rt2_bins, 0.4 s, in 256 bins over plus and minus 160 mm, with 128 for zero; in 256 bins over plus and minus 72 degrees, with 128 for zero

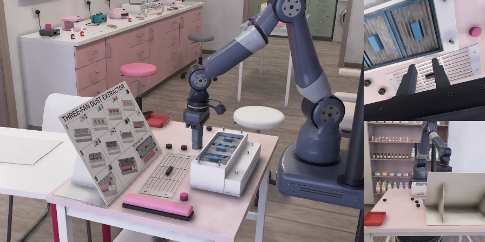R 426 186 128, -1 -1 -100, -3 100 -1, 30. Base. Camera -3 1469 718, 33 -87 -35, -93 -36 2

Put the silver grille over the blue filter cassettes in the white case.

0 188 129 104 128 128 133 98 128 128 128
